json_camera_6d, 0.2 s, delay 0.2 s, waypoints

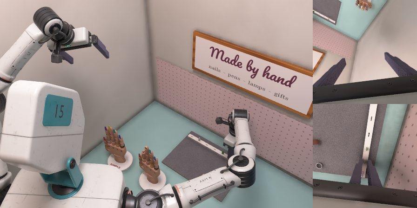R 352 241 1309, 5 73 68, 65 -54 53, 16. L -247 -171 1017, 19 22 96, -98 12 17, 128. Base. Camera 1930, -6 -73 -68
{"right": {"position": [0.352, 0.241, 1.309], "rotation": [-0.761, -0.411, 0.502, 0.647, -0.544, 0.534], "gripper": 0.016}, "left": {"position": [-0.247, -0.171, 1.017], "rotation": [0.080, 0.968, -0.239, -0.978, 0.122, 0.171], "gripper": 0.128}, "base": [0.000, 0.000, 0.000]}

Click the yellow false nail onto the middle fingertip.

{"right": {"position": [0.352, 0.241, 1.308], "rotation": [-0.760, -0.407, 0.506, 0.647, -0.542, 0.536], "gripper": 0.001}, "left": {"position": [-0.248, -0.171, 1.017], "rotation": [0.080, 0.968, -0.238, -0.978, 0.122, 0.170], "gripper": 0.128}, "base": [0.000, 0.000, 0.000]}
